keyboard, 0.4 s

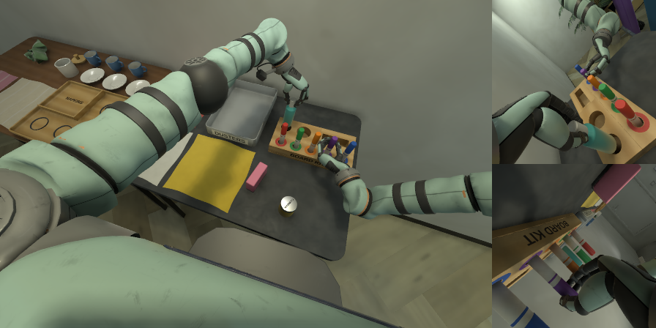R 263 516 367, 37 4 93, -93 1 37, 14, tips 13 25 105, 18 52 105, 3 52 105. L 146 466 497, 0 100 0, -95 0 31, 13, tips 12 -25 105, 17 -50 106, 3 -52 105. Base. Head 17 57. Camera 638, -1 87 50, 100 2 0

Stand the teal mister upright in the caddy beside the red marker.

R> f2 x14 thumb -2 -12 4 index 1 6 2 middle 0 5 1 L> x13
